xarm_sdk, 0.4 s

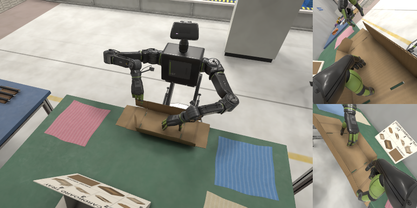R 416 -176 98, 1 0 -100, 90 44 0, 44, tips 15 7 120, 15 88 121, 6 44 74, -10 40 66, -22 39 59. L 517 69 17, 1 -1 -100, 1 100 -1, 76, tips 15 -1 125, 21 -92 125, 4 -92 126, -12 -93 122, -27 -93 108. Base. Camera 1233 220 1014, -64 -23 -73, -32 95 -2
right.set_servo_cartesian([416.0, -175.8, 97.9, 179.7, 0.3, 116.0])
right.set_gripper_position(388)
right.move_thumb(15.0, 6.7, 120.4)
right.move_index(15.0, 87.5, 121.0)
right.move_middle(6.2, 43.6, 74.5)
right.move_ring(-10.0, 40.1, 65.9)
right.move_little(-21.5, 39.0, 59.3)
left.set_servo_cartesian([517.0, 68.5, 17.1, -179.3, 0.7, 179.6])
left.set_gripper_position(672)
left.move_thumb(14.8, -1.5, 124.5)
left.move_index(21.1, -92.4, 125.4)
left.move_middle(4.0, -92.4, 125.5)
left.move_ring(-12.4, -92.9, 121.6)
left.move_little(-27.4, -93.4, 107.7)
base.move(0.0, 0.0, 0.0)

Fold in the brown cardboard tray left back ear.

right.set_servo_cartesian([416.6, -175.6, 87.9, 180.4, 0.1, 116.7])
right.set_gripper_position(387)
right.move_thumb(14.9, 6.6, 120.4)
right.move_index(15.1, 87.6, 121.0)
right.move_middle(6.2, 43.6, 74.6)
right.move_ring(-10.1, 40.2, 65.3)
right.move_little(-21.2, 39.1, 59.3)
left.set_servo_cartesian([516.2, 69.3, 1.7, -180.0, -0.1, 179.5])
left.set_gripper_position(542)
left.move_thumb(14.7, -13.5, 125.2)
left.move_index(21.3, -92.1, 125.4)
left.move_middle(4.0, -89.4, 126.6)
left.move_ring(-12.5, -92.7, 121.6)
left.move_little(-27.7, -94.3, 107.0)
